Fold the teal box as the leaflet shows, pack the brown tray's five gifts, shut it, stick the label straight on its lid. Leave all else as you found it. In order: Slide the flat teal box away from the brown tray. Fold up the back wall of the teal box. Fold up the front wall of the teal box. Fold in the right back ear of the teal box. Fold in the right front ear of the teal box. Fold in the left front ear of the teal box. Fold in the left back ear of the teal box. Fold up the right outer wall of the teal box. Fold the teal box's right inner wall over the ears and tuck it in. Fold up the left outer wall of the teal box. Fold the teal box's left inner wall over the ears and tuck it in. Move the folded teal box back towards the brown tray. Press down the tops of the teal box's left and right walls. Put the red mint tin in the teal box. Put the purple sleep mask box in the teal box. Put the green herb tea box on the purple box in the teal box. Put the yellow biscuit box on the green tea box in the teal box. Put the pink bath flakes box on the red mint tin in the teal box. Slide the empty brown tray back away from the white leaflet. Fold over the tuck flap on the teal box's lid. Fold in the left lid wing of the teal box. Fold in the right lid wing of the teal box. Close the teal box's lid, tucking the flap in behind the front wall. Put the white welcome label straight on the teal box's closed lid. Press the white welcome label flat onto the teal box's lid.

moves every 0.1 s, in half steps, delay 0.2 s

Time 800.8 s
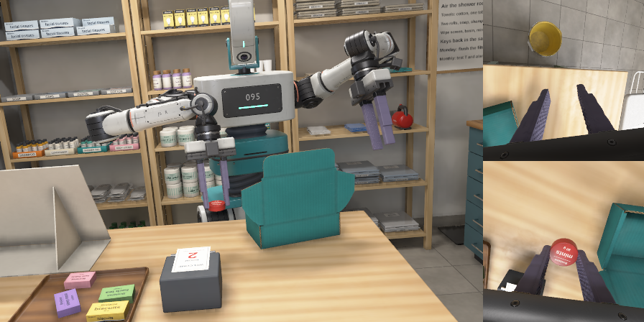C513 R481595528505597476597501524044e404540554 L582559514511591461524459412046e610501607

R599512526
R599516526e593504474
R590530522e584506482
R574548516e572524492
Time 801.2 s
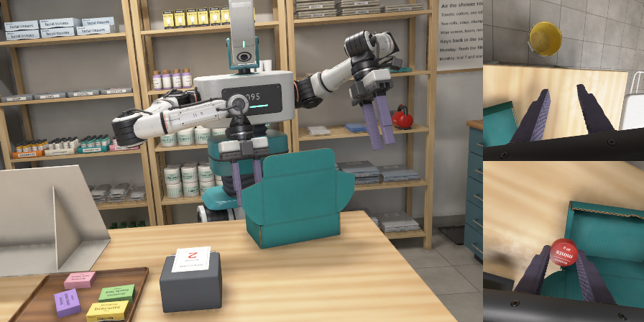C513 R504598535505597477597500524044e425542546 L582559514511591461524459412046e610501607

R542574505e536542501
R514588496e508542506
R500576496
R498548498
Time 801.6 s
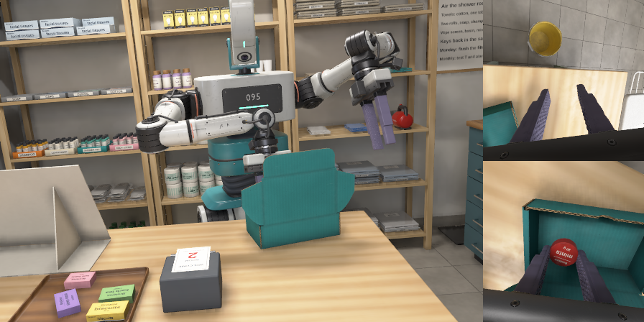C513 R514613536506597477597500524044e435549546 L582559514511591461524459412046e610501607

R498522500
R500508500
hold
hold
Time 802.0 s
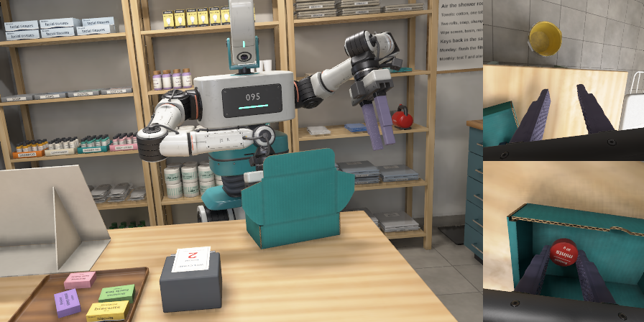C513 R514620536506597477597500525044e435553546 L582559514511591461524459412046e610501607

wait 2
R500498500
hold
R500498502
hold
R500500500
hold
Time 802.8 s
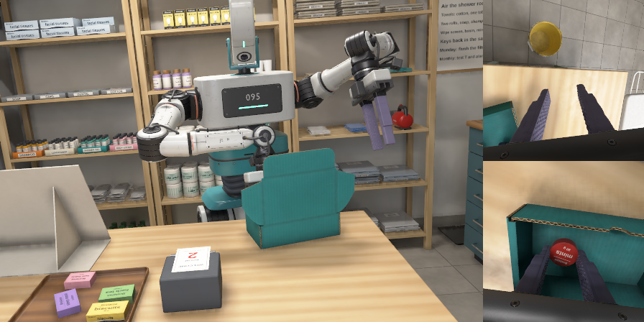C513 R514620536506597477597500525044e435553546 L582559514511591461524459412046e610501607

R500500500500500500514
R500500500500500500510
hold
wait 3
R498476502
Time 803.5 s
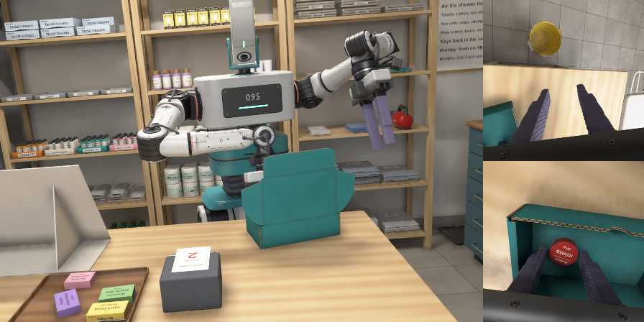C513 R514620536506597477597500525054e435553546 L582559514511591461524459412046e610501607

R498436506
R490410506498500500504
R474412501e480454496
R450432493500500500515e452458501
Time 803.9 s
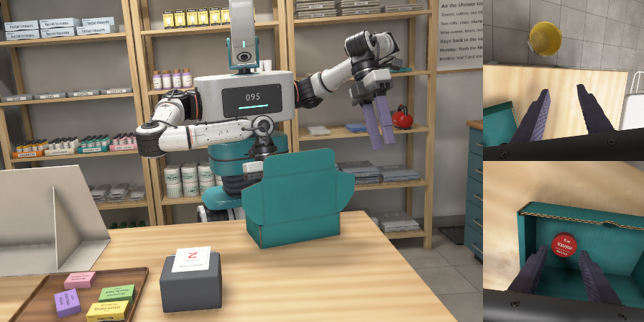C513 R513607537507597476597500525054e434547545 L582559514511591461524459412046e610501607

R424460482498500500500
R409478474498500500511
R405482474498500500500
R405484472498502502510
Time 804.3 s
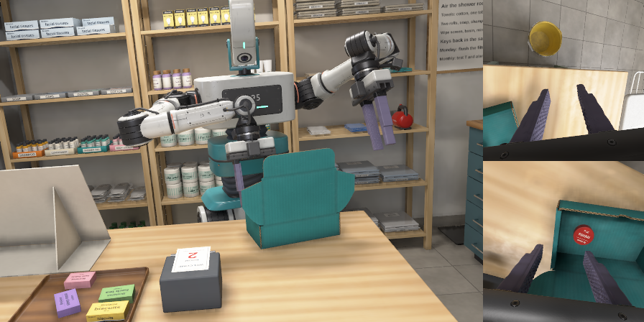C513 R498597534507596474597499525080e418541548 L582559514511591461524459412046e610502607

R405486468496504502500
R407488462496510502505
R409488454496518502500e437488541
R413492448496524502500e449488537
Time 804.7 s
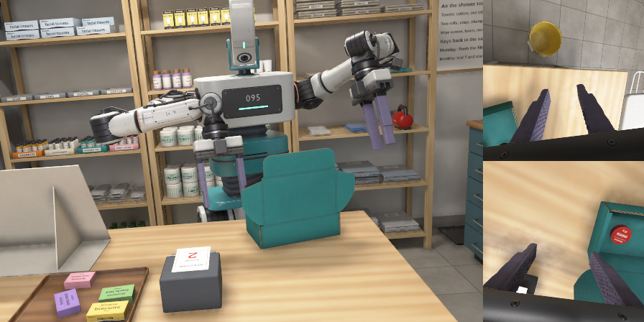C513 R476593527506596471598500521095e399540557 L582559514511591461524459412046e610502607

R417496442494530502500
R423498440494534504500
R431498443494536504500
R435498443494536504505
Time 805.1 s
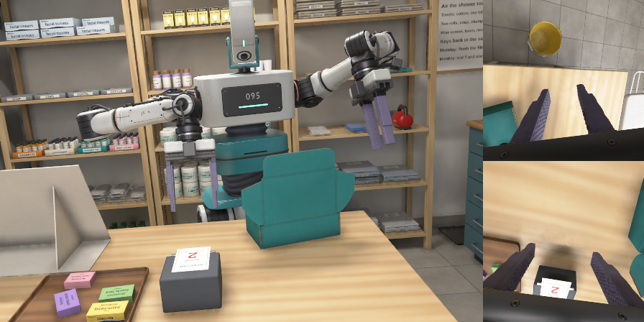C513 R458592514498595468600502500095e390539564 L582559514511591461524459412046e610501607

R437498443494534504500
R437500445494534504500
R437500445494536504497
R437498445494534504500
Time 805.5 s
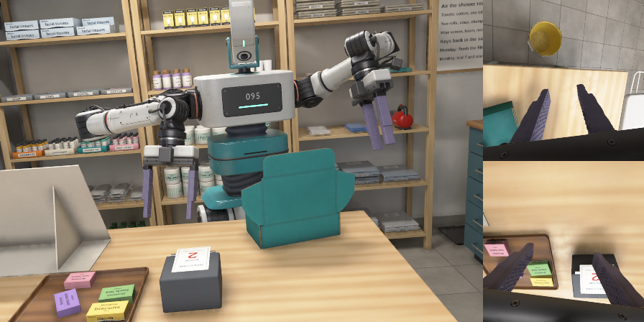C513 R445592503488593466597503476100e389539564 L582559514511591461524459412046e610501607

R437498445494534502500e506496494
R435500445492534502500e510496490
R437498445492534504500e514494486
R437498445494534504500
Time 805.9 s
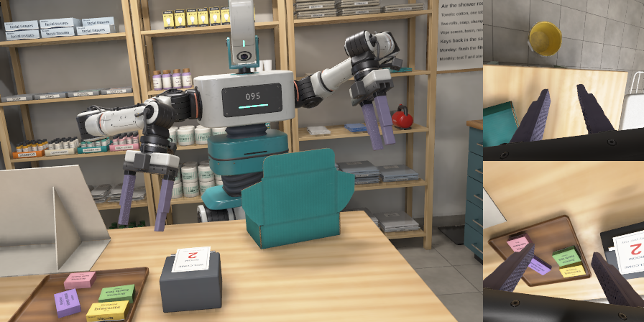C513 R429592489476591467585503447097e391539563 L582559514511591461524459412046e610501607

R437498445494534504500
R437500447494534504500
R437500447492534504500
R439502445492534502500
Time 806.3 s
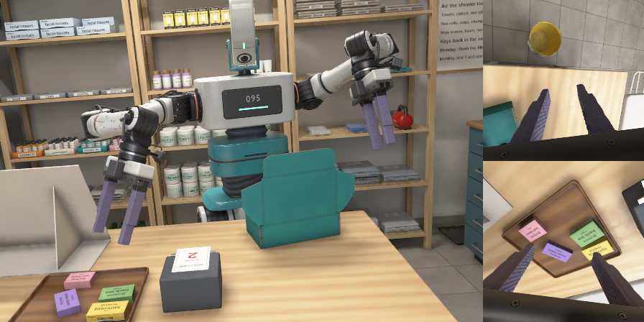C513 R415592477466590472568503427097e397539558 L582559514511591461524459412046e609502607

R439508445494534502500
R451530457494528504500
R475562475496516504500
R490562490
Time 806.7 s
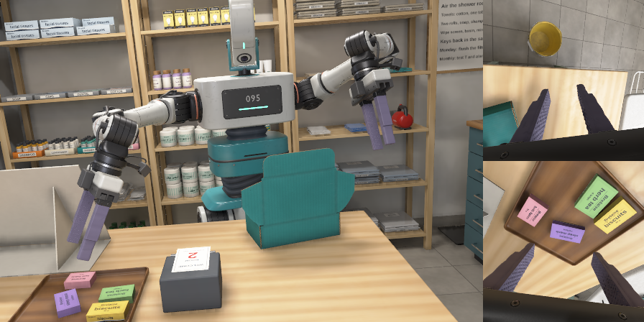C513 R403593467459588478549501413097e405539553 L582559514511591461524459412046e609502607

R498532496498500500500
hold
hold
R500500500
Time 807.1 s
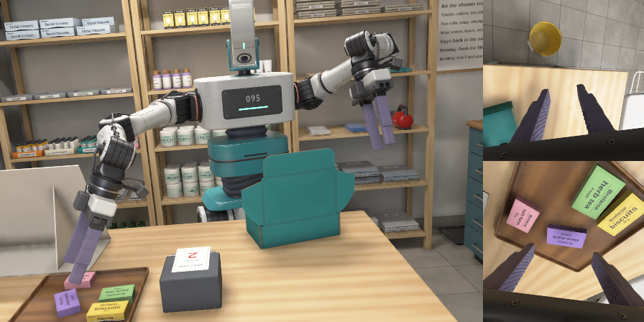C513 R400603464457588479544500410097e410543551 L582559514511591461524459412046e609502607

R494516496
R482542490e512510496
R478556488
R480552490
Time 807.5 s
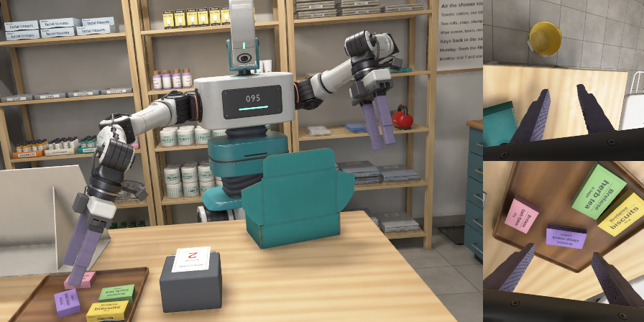C513 R400605464457588479545500411097e410544551 L582559514511591461524459412046e609502607

R488546494
R492538496
R496526496
R498510498
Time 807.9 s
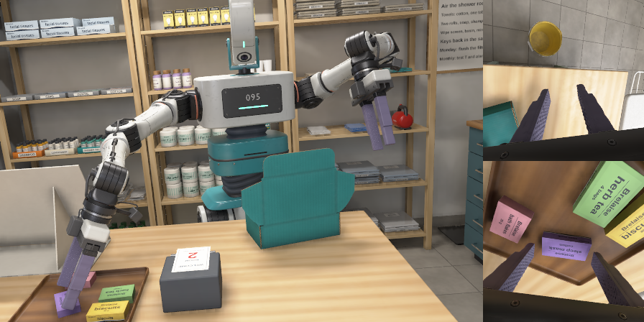C513 R396618462457588479545500411097e415549550 L582559514511591461524459412046e610501607

R500502500
hold
R500500500500500500475
hold
hold
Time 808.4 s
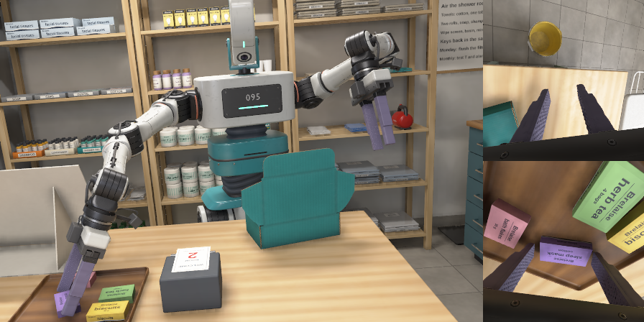C513 R395619462457588479545500411097e415549550 L582559514511591461524459412046e610501607

hold
hold
hold
R500486500500500500492
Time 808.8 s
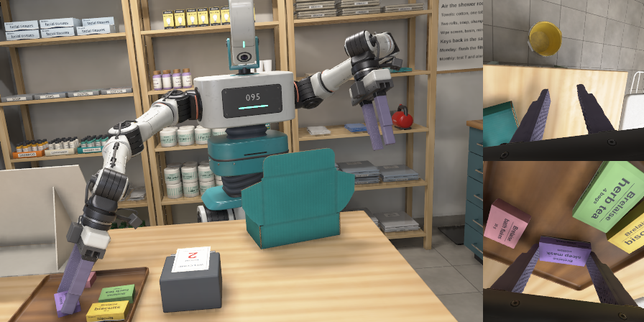C513 R395619462457588479545500411078e415549550 L582559514511591461524459412046e610501607

R500462500
R500446500
R500440500
R500456502
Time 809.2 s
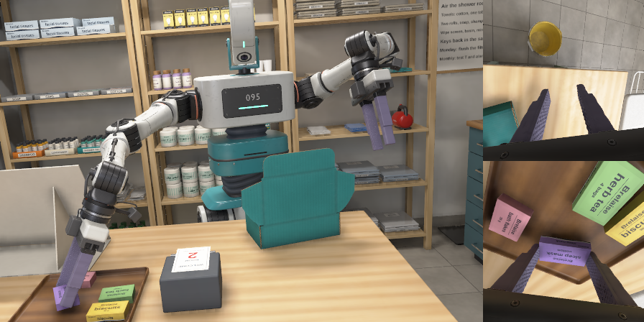C513 R395612461457588478545500411078e413546550 L582559514511591461524459412046e610501607

R500480502
hold
hold
hold
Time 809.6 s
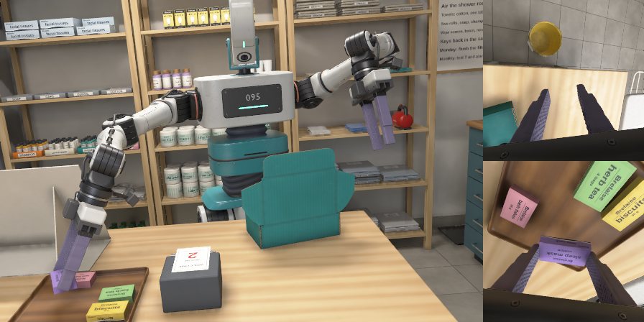C513 R395606462457588479545500411078e412544550 L582559514511591461524459412046e610501607

hold
R516458508
R534420519500496500500e470462511
R551426535502484500500
R563456551506474498500
R567482557506468496500
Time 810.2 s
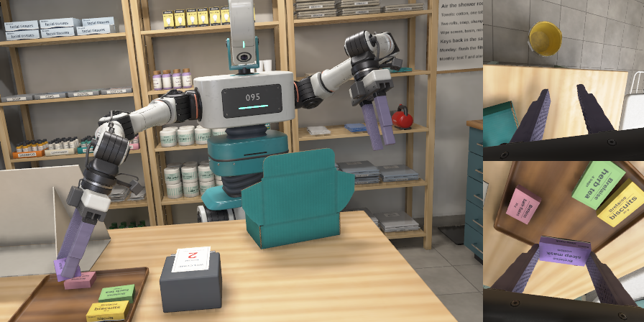C513 R401595464457587477548500412078e406539553 L582559514511591461524459412046e610501607

R567498557508464496500
R567502559508462496500
R569502559508464496500
R569502559508464496500e476498519
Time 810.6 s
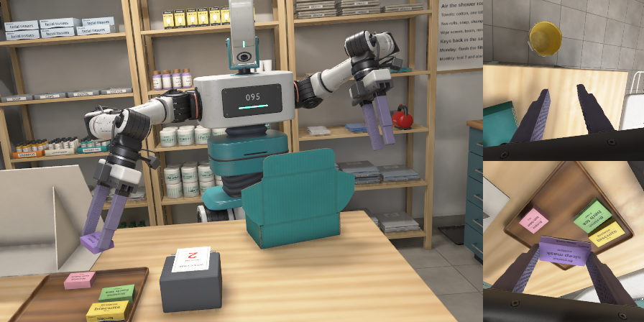C513 R415591477466589470569502427078e395539560 L582559514511591461524459412046e610501607

R569502559508462498500e480492516
R569504559508462498500
R569504559508462496500
R571500560508462496500
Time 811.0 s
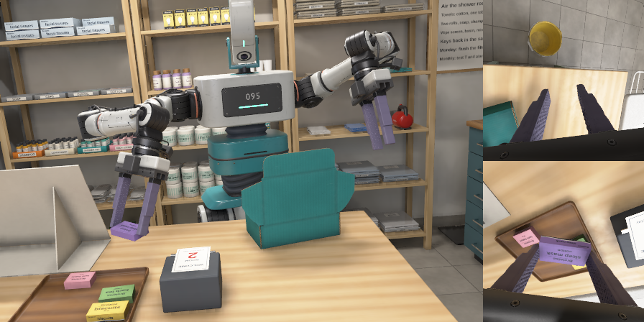C513 R430592490476591466586504450078e390539563 L582559514511591461524459412046e610502607

R569502561508464496500
R569502561508464496500
R569502559506462496500
R571502562506462496500
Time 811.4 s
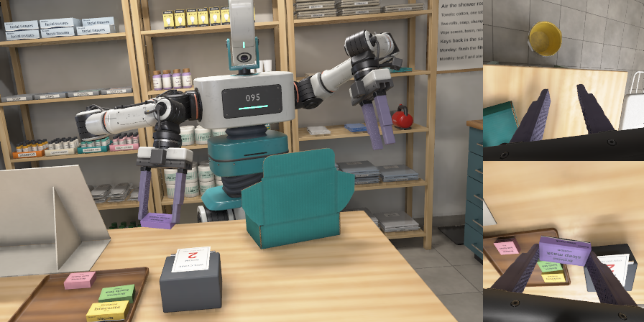C513 R444592502487593465596504473078e389539564 L582559514511591461524459412046e610502607

R573502562506464498500e512494488
R579502562506464498500
R587502560504466496500
R593506556502474496500
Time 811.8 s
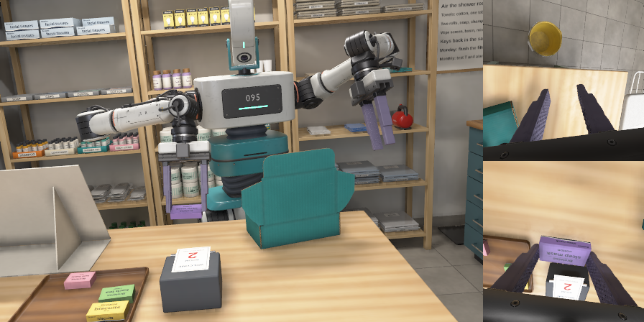C513 R462592517499594467600502505078e392539562 L582559514511591461524459412046e610502607

R595508548498482498500
R599508538496488498500
R603510532494494496500
R603510528492498496500e597506462
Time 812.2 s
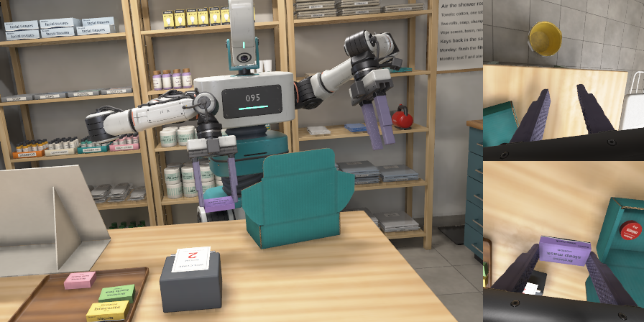C513 R480593528506595468598501522078e401540555 L582559514511591461524459412046e610502607

R601510526490500498500e599502466
R601510526490500496500e607506476
R602510524490498496500e608508486
R604510524490498496500e610504494
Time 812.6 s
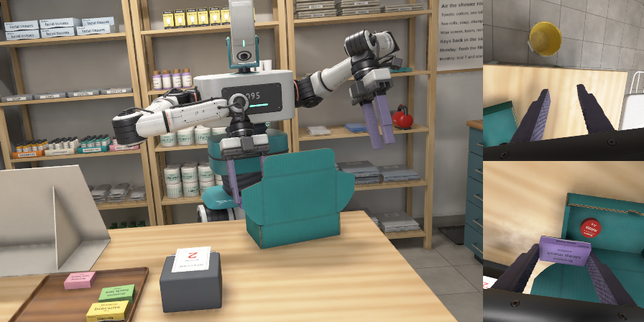C513 R505596535509592462597501524078e429542545 L582560515511591461524459412046e610502607

R601516526490500496500e604506500
R596524522492500496500
R582538518494498498500
R548568507496498498500
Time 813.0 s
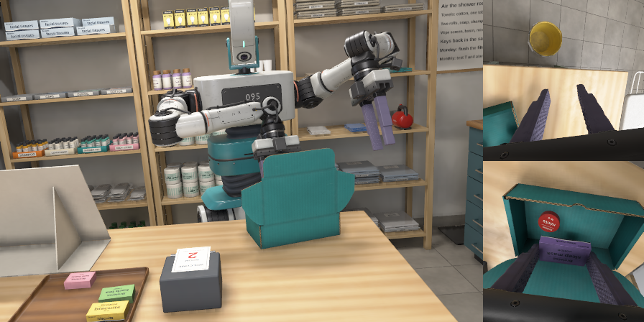C513 R528599541511589455597500524078e453544545 L582559514511591461524459412046e610502607

R516590496
R502578494
R498552496
R498524498
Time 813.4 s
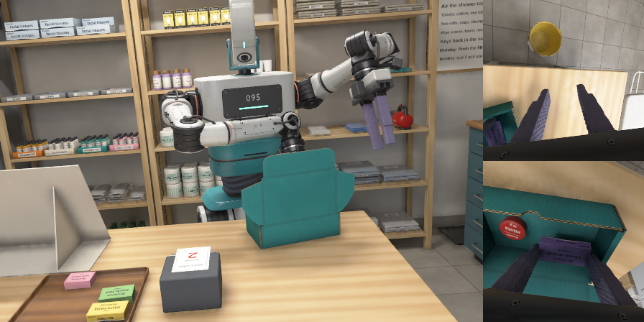C513 R537614542512588453597500525078e459553548 L582559514511591461524459412046e610502607

R498508500
hold
hold
R500498500500500500514
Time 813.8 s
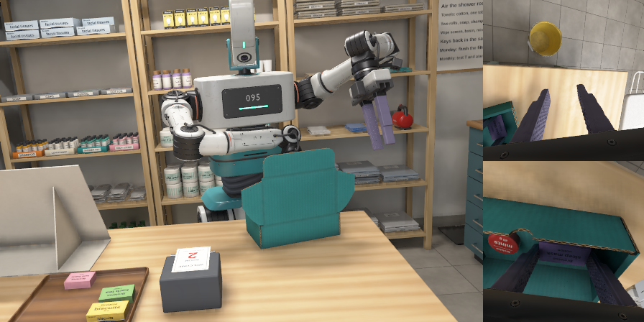C513 R537619542512588453597500525078e458554548 L582559514511591461524459412046e610502607

R500498500500500500510
hold
R500500500
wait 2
R500494500e500488498
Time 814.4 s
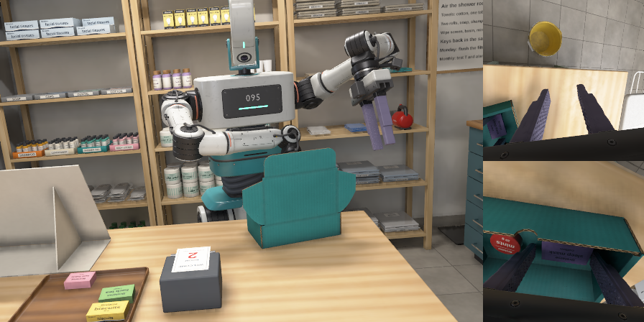C513 R537619542512588453597500525092e458554548 L582559514511591461524459412046e610502607

R500456504
R496418508
R478412506502500500500
R454428497504500502500
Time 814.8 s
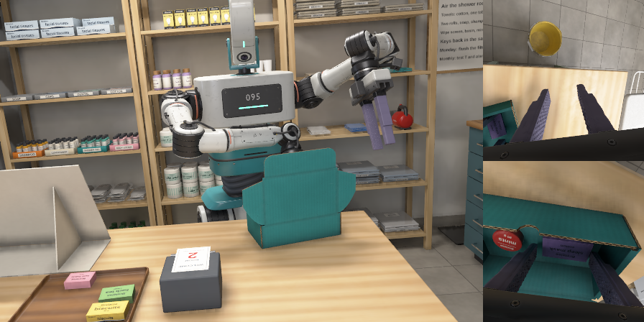C513 R537612542512587453597500525088e458549547 L582559514511591461524459412046e610501607

R428456484508500502500e430470486
R410480476510502502500
R403490474512502504500
R403492474512500504503
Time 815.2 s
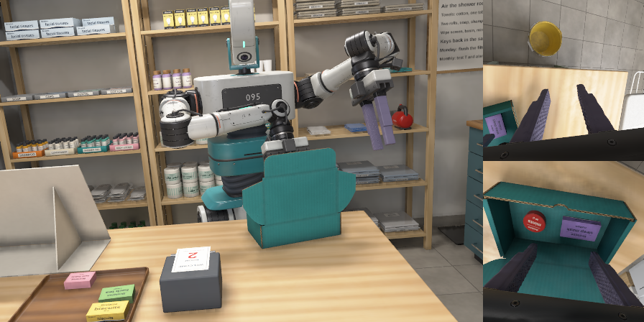C513 R525598541512589457597499525088e443543544 L582559514511591461524459412046e610501607

R403492474512500504500
R403492474512500504500
R403492474510500504497
R403492474510502504494e405488534
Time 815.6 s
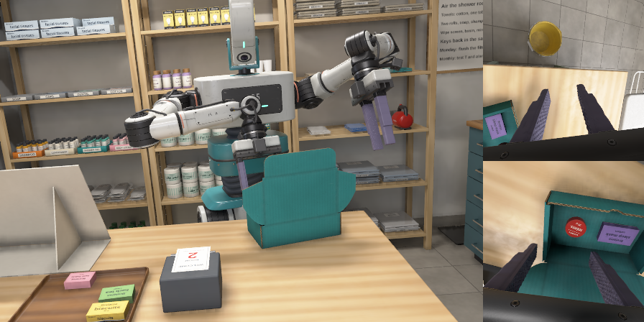C513 R506597536510593464597499525089e426543546 L582559514511591461524459412046e610501607

R403490470510502504500e415484538
R407490464510502504500e421486540
R411492456508502502504
R415494446506502502500
